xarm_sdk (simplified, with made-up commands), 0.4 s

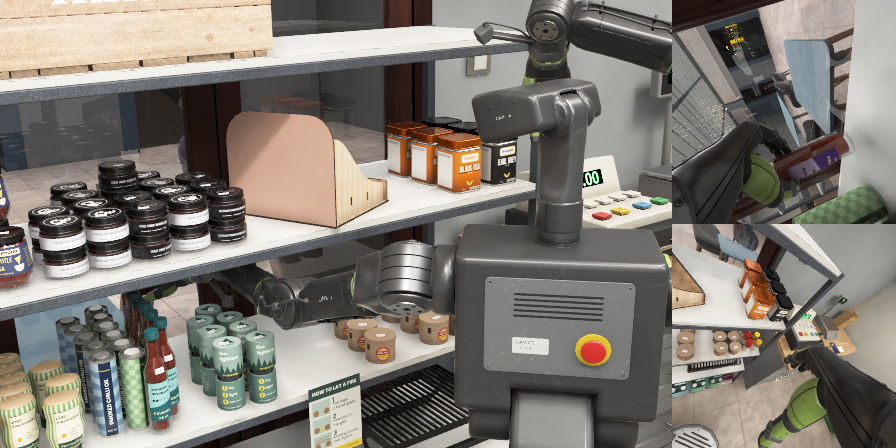R 294 40 525, 0 0 -100, 100 0 0, 96, tips 15 -12 123, 21 106 124, 4 106 125, -13 107 122, -28 104 102. L 377 880 122, -58 72 -38, -78 -63 1, 34, tips 16 -21 124, 23 -70 125, 6 -70 125, -10 -41 57, -21 -41 52. Camera -1145 56 794, 93 22 -29, 22 -97 -3
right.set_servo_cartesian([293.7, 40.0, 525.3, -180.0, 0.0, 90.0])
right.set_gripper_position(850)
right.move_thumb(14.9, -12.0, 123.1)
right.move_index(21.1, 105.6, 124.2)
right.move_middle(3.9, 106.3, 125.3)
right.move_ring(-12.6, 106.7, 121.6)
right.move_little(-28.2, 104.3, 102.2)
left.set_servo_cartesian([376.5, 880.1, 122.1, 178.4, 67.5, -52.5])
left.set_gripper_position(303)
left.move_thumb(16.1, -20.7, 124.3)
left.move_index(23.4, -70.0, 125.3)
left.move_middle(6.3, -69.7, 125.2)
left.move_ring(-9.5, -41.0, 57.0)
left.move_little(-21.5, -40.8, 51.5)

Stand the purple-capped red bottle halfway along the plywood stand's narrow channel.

right.set_servo_cartesian([293.6, 39.3, 525.3, -180.0, 0.0, 90.0])
left.set_servo_cartesian([375.6, 880.0, 124.9, 178.4, 67.5, -52.5])
left.set_gripper_position(173)
left.move_thumb(18.0, -50.5, 115.2)
left.move_index(22.1, -55.2, 121.4)
left.move_middle(5.6, -55.0, 120.0)
left.move_ring(-10.3, -42.7, 55.9)
left.move_little(-21.6, -41.9, 50.4)
